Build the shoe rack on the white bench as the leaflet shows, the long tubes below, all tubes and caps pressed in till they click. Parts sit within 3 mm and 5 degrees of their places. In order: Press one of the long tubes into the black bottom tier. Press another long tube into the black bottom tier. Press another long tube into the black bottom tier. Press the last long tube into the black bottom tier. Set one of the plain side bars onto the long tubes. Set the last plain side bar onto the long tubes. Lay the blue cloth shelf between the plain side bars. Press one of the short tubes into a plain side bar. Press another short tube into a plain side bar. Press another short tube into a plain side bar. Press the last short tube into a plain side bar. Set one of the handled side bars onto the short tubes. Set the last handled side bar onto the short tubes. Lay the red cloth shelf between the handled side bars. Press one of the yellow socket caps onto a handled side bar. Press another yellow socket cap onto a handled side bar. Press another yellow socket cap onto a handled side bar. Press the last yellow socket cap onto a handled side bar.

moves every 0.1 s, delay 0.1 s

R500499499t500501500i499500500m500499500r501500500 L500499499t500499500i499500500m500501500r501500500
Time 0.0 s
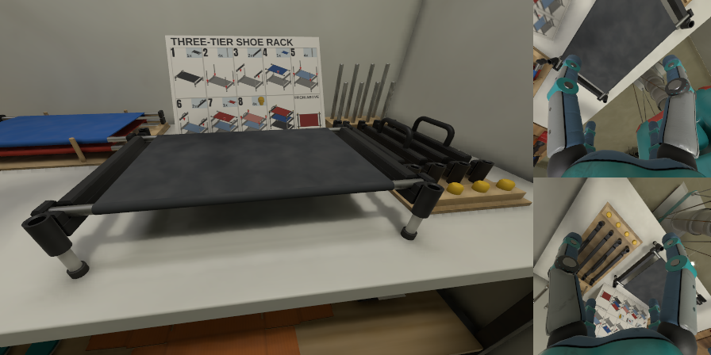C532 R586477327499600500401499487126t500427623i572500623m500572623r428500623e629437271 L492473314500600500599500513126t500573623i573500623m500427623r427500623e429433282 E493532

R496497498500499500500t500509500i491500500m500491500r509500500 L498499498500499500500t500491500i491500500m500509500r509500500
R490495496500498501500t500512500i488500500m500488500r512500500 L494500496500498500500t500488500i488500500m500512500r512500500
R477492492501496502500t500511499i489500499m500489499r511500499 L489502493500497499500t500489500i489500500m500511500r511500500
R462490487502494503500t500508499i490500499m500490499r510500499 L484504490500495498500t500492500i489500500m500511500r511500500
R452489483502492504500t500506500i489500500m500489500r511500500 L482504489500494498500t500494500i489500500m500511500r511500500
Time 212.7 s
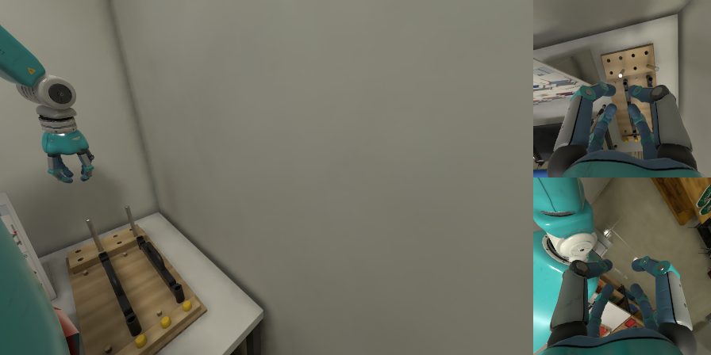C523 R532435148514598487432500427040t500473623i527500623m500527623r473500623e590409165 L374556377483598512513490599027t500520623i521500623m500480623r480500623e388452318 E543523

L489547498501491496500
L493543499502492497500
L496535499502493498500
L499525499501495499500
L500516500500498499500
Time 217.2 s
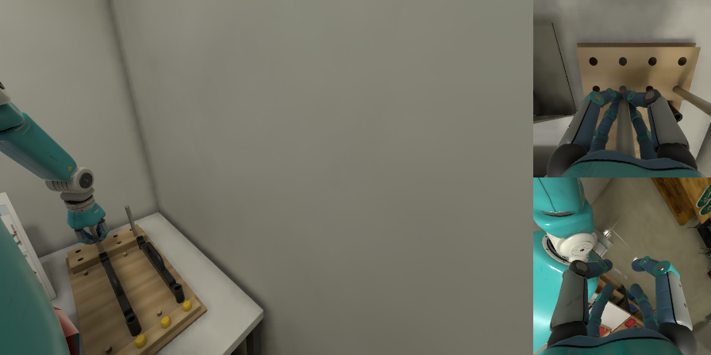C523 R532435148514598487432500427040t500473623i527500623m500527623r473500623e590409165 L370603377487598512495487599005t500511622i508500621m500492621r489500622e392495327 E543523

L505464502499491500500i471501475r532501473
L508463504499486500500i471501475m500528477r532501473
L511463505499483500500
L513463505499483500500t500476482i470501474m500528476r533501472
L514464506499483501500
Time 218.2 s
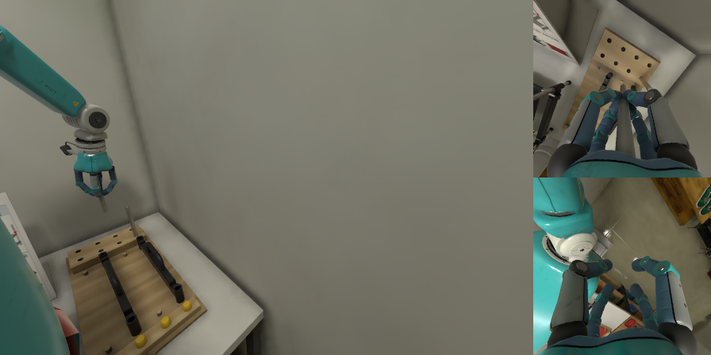C523 R532435148514598487432500427040t500473623i527500623m500527623r473500623e590409165 L382567382481598500445490583005t500511622i508500622m500492621r489500622e392468327 E543523

L517466507499483501500i470501474m499528476r533501472
L517467507499483501500i470502474m499528476r533501472
L515472507499486501500i470502475m499528477r533502472
L511478506499489501500i470502475m499528477r533502472
L506488503i470502475m499528477r533502472
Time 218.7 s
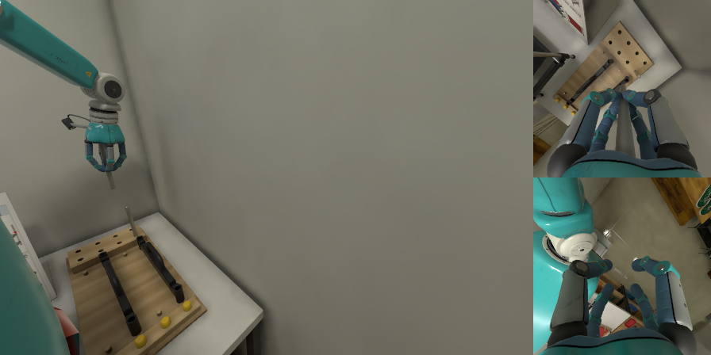C523 R532435148514598487432500427040t500473623i527500623m500527623r473500623e590409165 L390550385480598492423490563005t500511622i508500622m500492621r489500622e392463327 E543523

Li470502475m499528477r533502472
L500499500i470502475m499528477r533502472
Li471502475m499528477r533502472
Li471502475m499528477r533502472
Li471502475m499528477r533502472
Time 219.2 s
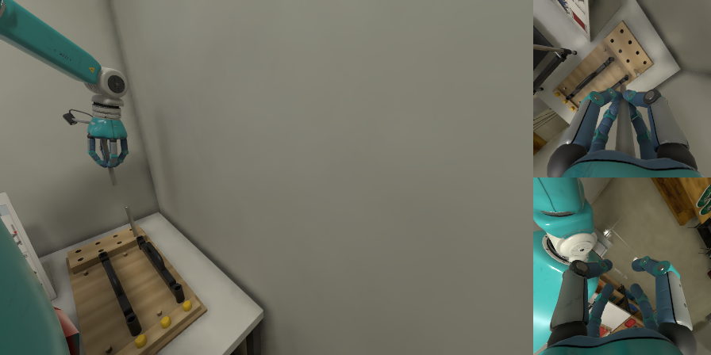C523 R532435148514598487432500427040t500473623i527500623m500527623r473500623e590409165 L391548386480598491422490561005t500511622i508500622m500492621r489500622e393462327 E543523

Lt500476481i471502475m499528477r533502472 B499500500
Li471502475m499528477r533502472 B493500500
Li471502475m499528477r533502472 B485500500
Lt500475481i470502475m499528477r533502472 B478500501
Li470503475m499528477r533502472 B471499503
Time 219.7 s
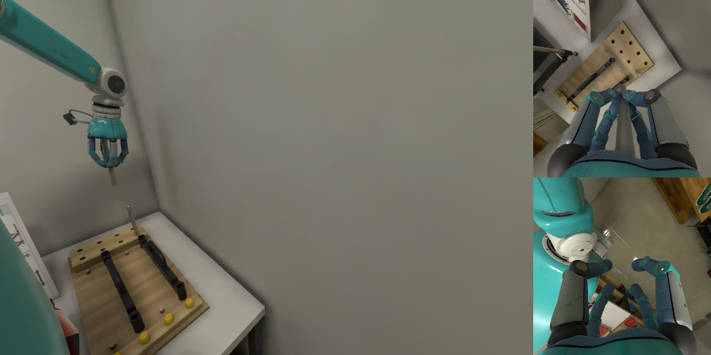C523 R532435148514598486432499427040t500473623i527500623m500527623r473500623e591409165 L391548386480598491422490561005t500511622i508500622m500492621r489500622e393462327 E543523

L497498497i470503475m499528477r533502472 B463499505
Li470503475m499528477r533502471 B456499505
Li471503475m499528477r533503471 B451499505
Li471503475m499528477r533503471 B445498504
Li471503475m499527478r533503472 B441498504
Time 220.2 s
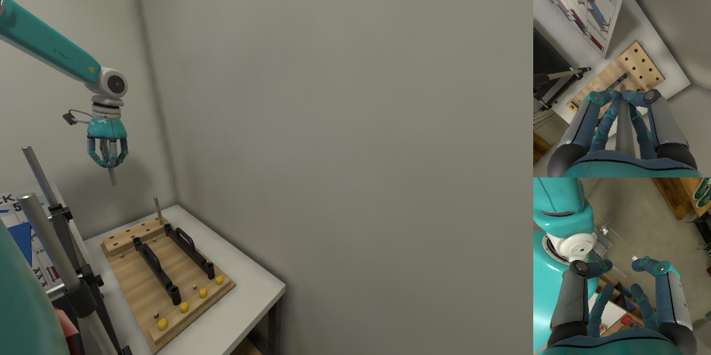C523 R532435148514598486432500427040t500473623i527500623m500527623r473500623e592409167 L391548386480598491422490561005t500511622i508500622m500492621r489500622e395462329 E543523

Li471503475m499527477r533503471 B437498503
Li471503475m499527477r533503471 B433498502
Li471503475m499527477r533503471 B431498501
Li471503475m499527478r533503471 B430498500
Lt500475480i471503475m499527478r533503471 B429498499
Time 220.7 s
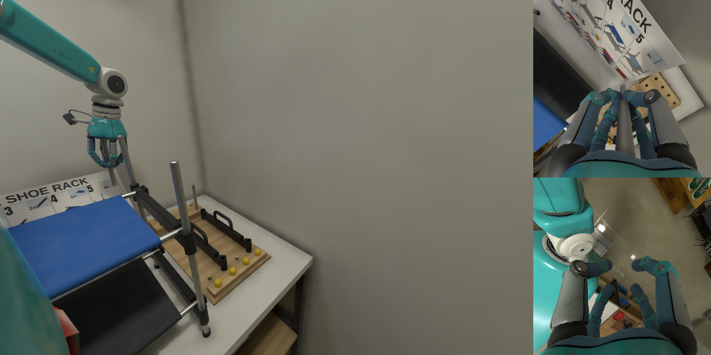C523 R532435148514598487432500427040t500473623i527500623m500527623r473500623e590409165 L391548386480598491422490561005t500511622i508500622m500492621r489500622e393462327 E543523

Li471503475m499527478r533503471 B429499498
Li471503475m499527478r533503471 B431499497
Li471503475m499527478r534503471 B433499497
Li471503475m499527478r534503471 B436499497
Li471503475m499527478r534503470 B440499497
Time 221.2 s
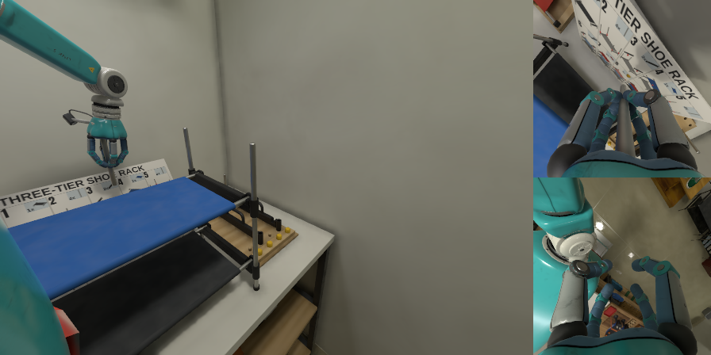C523 R532435148514598487432500427040t500473623i527500623m500527623r473500623e590409165 L391548386480598491422490561005t500511622i508500622m500492621r489500622e393462327 E543523

Li471503475m499527478r534503470 B445500496
Li471503475m499527478r534503470 B450500496
Li471503475m498527478r534503470 B455500496
Li471503475m498527478r534503470 B462500497
Lt500474479i471503475m498527478r534503470 B469500497
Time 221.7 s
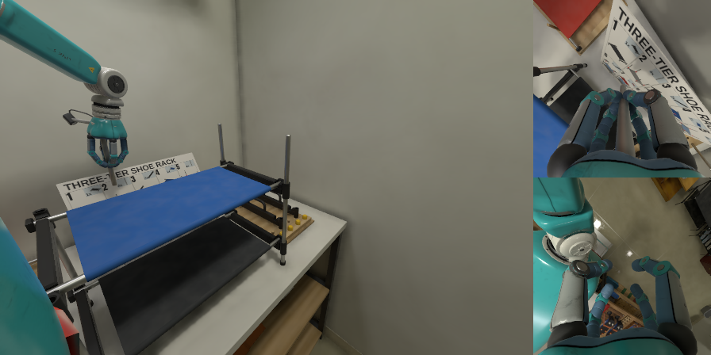C523 R532435148514598487432500427040t500473623i527500623m500527623r473500623e591409166 L391548386481598491422490561005t500511622i508500622m500492621r489500622e393462328 E543523

Li471503475m498527478r534503470 B476500497
Li471503475m498527478r534503470 B484500497
Li471503476m498527479r534503470 B492500497
Li471504476m498527479r534503470
Li471504476m498527479r534503470
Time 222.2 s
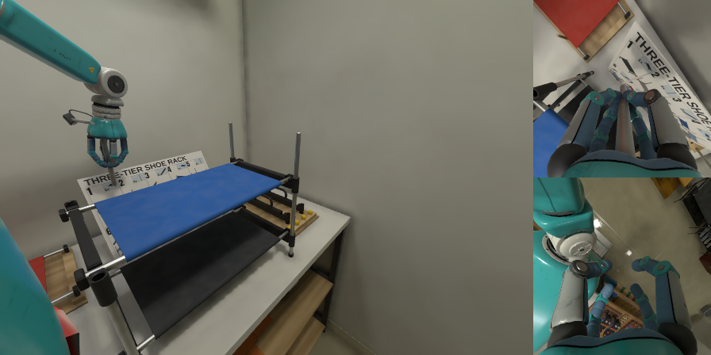C523 R532436148514598487432500427040t500473623i527500623m500527623r473500623e591409166 L391548386481598491422490561005t500511622i508500622m500492621r489500622e393463328 E543523

Li471504476m498527479r534503470
Li471504476m498527479r534503470
Li471504476m498526479r534503470
Li471504476m498526479r534503470
Li471504476m498526479r534503470
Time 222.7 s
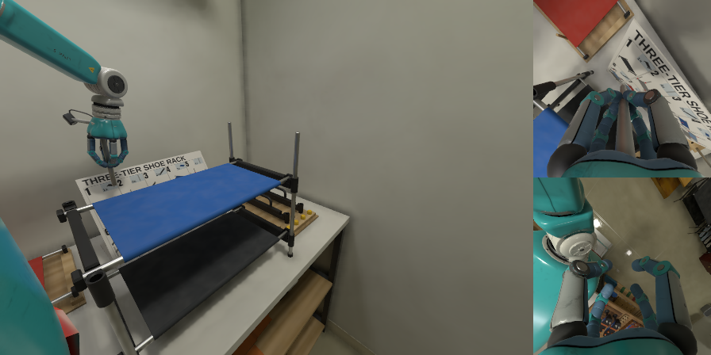C523 R532435148514598487432500427040t500473623i527500623m500527623r473500623e591409165 L391548386481598491422490561005t500511622i508500622m500492621r489500622e393462327 E543523

Li471504476m498526479r534503470
Li471504476m498526479r534503470
Li471504476m498526479r534503470
L502493498500498501500i471504477m498526480r534503470
L506486497500495503500i471504477m498526480r534503470
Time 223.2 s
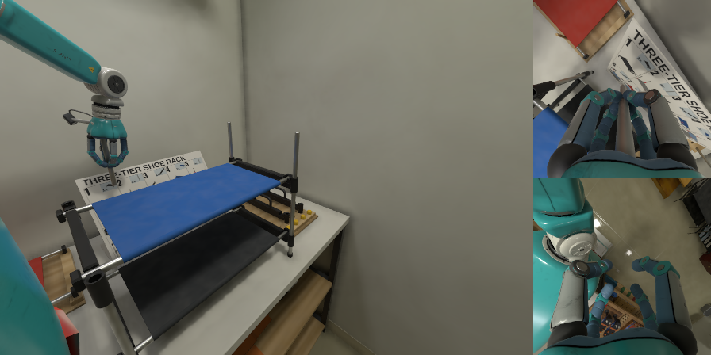C523 R532435148514598487432500427040t500473623i527500623m500527623r473500623e590409165 L392547386480598491421489560005t500511622i508500622m500492621r489500622e393462327 E543523

L511476494499491505500i471504477m498526480r534504470
L515467489499488506500i471504476m498526480r534504470
L515463483500486506500i472504476m498526480r534504470
L512464477501485505500i472504477m498526480r534504470
L507470468502485503500i472504477m498526480r534504470
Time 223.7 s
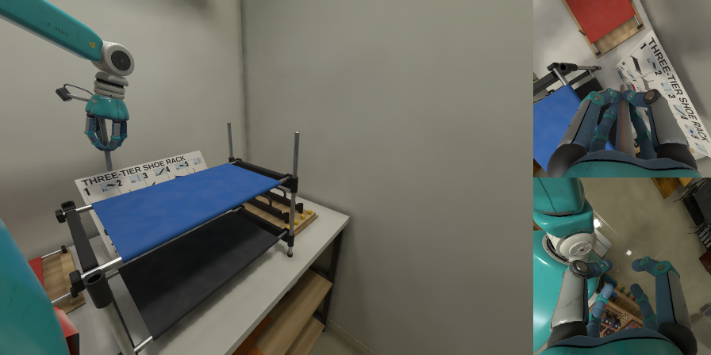C523 R532435148514598487432500427040t500473623i527500623m500527623r473500623e590409165 L398533380473595486412482544005t500511622i508500622m500492621r489500622e391457324 E543523

L502479460503485500500i472504477m498526480r534504470
L498487455504485497500i472504477m498525480r534504470
L495493454504485495500t499471475i468504471m498529475r537503464
L494500456504485495500t499472477i470504474m498527478r535504467e489480462
L493508458504485495500i470504474m498527478r535504467e491484464
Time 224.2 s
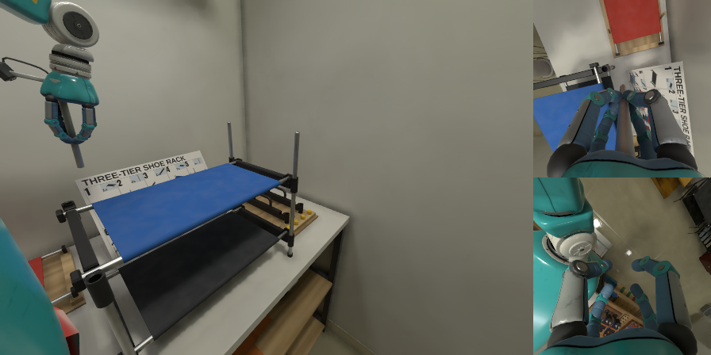C523 R532435148514598487432500427040t500473623i527500623m500527623r473500623e590409165 L398525355481597486402483513005t500511622i508500622m500492621r489500622e383441302 E543523

L494513467503487495500t499473478i471504476m498526480r534504469
L496516479502490497500t499474478i472504477m498525481r534504470
L498516490501494499500t499474478i472504477m498525481r534504470
L499514497500497500500t499474478i472504477m498525481r534504470
L500509500500498500500t499473478i471504476m498526480r534504469
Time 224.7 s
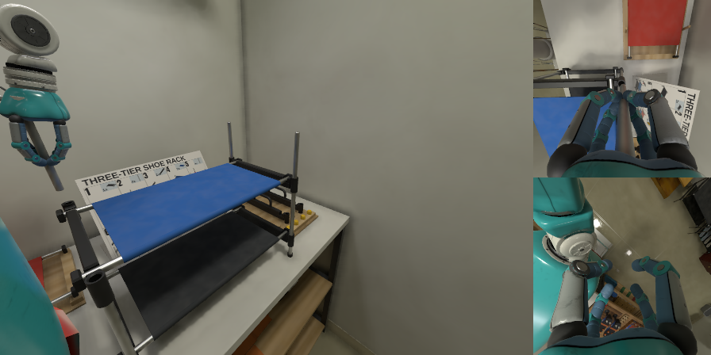C523 R532435148514598487432500427040t500473623i527500623m500527623r473500623e590409165 L396534344488598487401487496005t500511622i508500622m500491621r489500622e382439296 E543523

L500504500t499473478i471504476m498526480r534504469
Li471504476m498526480r535504469
Li471504476m498526480r534504469
Li471504476m498526480r534504469
Li471505476m498526480r534504468
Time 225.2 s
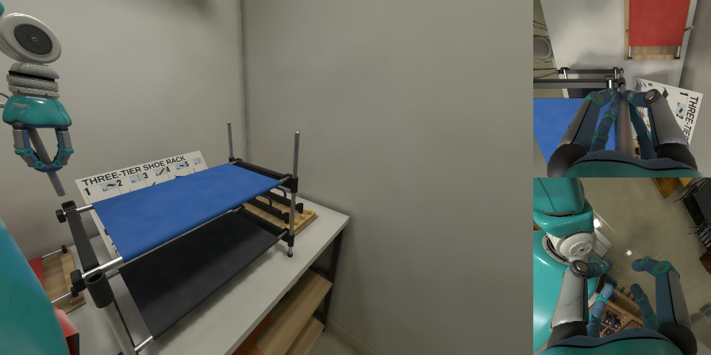C523 R532435148514598487432500427040t500473623i527500623m500527623r473500623e590409165 L396535344488598487401487495005t500511622i508500622m500491621r489500622e382439297 E543523

Li471505476m498526480r534504468
L500499500i471505477m498526481r534504469
L500500500t499473477i471505476m498526480r534504469
L502503500499500500500t499473477i471505476m498526480r534504469
L503506500t499473477i471505476m498526480r534504469
L502506501t499473477i471505476m498526480r534504468
L501506500t499473477i471505476m498526480r534504468
